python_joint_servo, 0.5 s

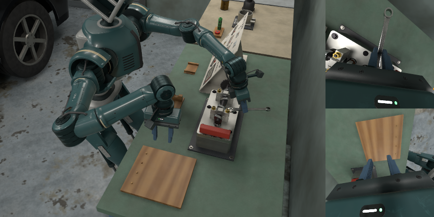R joints 97 75 -76 110 -81 109 121, 384 -374 1054, 0 0 -100, -99 -10 0, 40. L joints 100 -15 -108 33 -84 79 -112, 626 -56 987, 30 8 -95, 34 -94 3, 13. Torso joints 368. Base. Camera 616 -1061 1823, -24 71 -66, 95 32 0
right.servo_j([1.695, 1.317, -1.320, 1.919, -1.408, 1.909, 2.103])
right.gripper.move(0.040)
left.servo_j([1.749, -0.263, -1.876, 0.574, -1.465, 1.379, -1.954])
left.gripper.move(0.013)
torso.move(0.368)
base.move(0.000, 0.000, 0.000)

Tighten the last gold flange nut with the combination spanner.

left.servo_j([1.762, -0.240, -1.877, 0.638, -1.467, 1.376, -1.915])
left.gripper.move(0.000)
